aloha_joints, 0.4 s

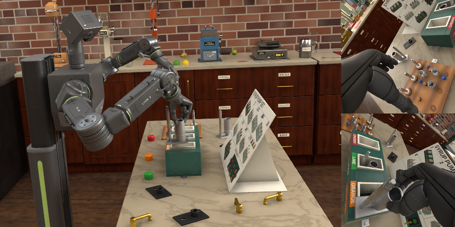R joints 58 67 -37 116 96 -77 -6, 460 -233 1009, -2 7 -100, 63 77 4, 27, tips 13 19 104, 20 59 105, 5 58 105, -8 34 48, -18 34 43. L joints 144 94 -116 125 102 -77 3, 393 330 1054, 0 0 -100, -85 53 0, 81, tips 13 10 103, 18 -89 104, 3 -90 105, -11 -90 102, -24 -88 86. Torso joints 647. Base. Camera 486 -1825 1448, -3 97 -25, 100 2 -5
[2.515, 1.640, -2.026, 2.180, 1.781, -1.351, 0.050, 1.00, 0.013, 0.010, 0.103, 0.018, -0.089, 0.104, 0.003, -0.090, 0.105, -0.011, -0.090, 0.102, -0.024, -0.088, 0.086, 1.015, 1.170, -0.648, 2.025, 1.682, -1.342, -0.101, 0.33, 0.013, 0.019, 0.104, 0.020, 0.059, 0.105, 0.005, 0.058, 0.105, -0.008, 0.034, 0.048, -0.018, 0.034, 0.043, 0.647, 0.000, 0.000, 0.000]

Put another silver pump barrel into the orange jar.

[2.514, 1.643, -2.027, 2.183, 1.780, -1.351, 0.050, 1.00, 0.013, 0.010, 0.103, 0.018, -0.089, 0.104, 0.003, -0.090, 0.105, -0.011, -0.090, 0.102, -0.024, -0.088, 0.086, 1.170, 1.095, -0.871, 2.024, 1.606, -1.244, 0.019, 0.15, 0.015, 0.043, 0.096, 0.018, 0.046, 0.101, 0.005, 0.047, 0.101, -0.008, 0.034, 0.048, -0.018, 0.034, 0.043, 0.648, 0.000, 0.000, 0.000]
